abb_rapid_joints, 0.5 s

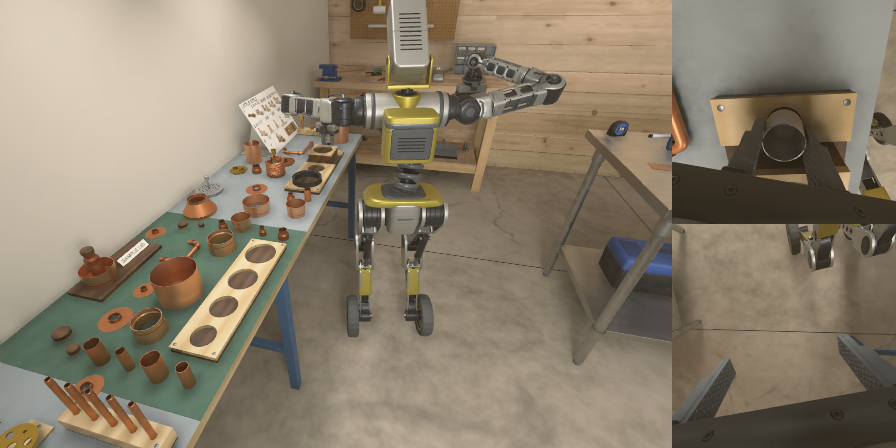R joints -4 100 31 135 -63 102 -129, 262 -308 277, 0 0 -100, 0 100 0, 110. L joints 84 49 -99 83 -92 76 3, 499 296 52, 0 0 -100, -51 -86 0, 39. Torso joints 366. Base. Camera -1192 244 720, 82 1 -57, 0 -100 -2
T_ROB_R: MoveAbsJ [-3.8,99.8,31.4,135.0,-63.1,101.7,-129.1], vmax, fine, tool0;
T_ROB_R: g_MoveTo 110.0;
T_ROB_L: MoveAbsJ [83.7,49.5,-99.3,82.8,-92.3,75.5,3.4], vmax, fine, tool0;
T_ROB_L: g_MoveTo 39.1;
Set_torso [365.6];
Set_base [0.0,0.0,0.0];

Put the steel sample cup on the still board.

T_ROB_L: MoveAbsJ [83.1,49.5,-99.5,83.0,-92.8,74.8,3.6], vmax, fine, tool0;
T_ROB_L: g_MoveTo 32.2;
